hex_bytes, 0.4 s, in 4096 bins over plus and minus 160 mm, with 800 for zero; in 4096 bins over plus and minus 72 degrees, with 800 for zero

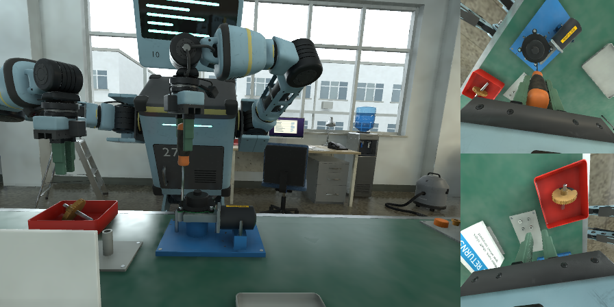R -388 131 542, 0 100 -1, -3 1 100, 19. L -107 66 553, 0 100 0, 54 -1 -84, 29. Base. Camera 318, 1 15 99, 100 -4 0

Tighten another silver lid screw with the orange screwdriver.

800800800800800800D417DE7B77FF7FC7F725CFEE800800800
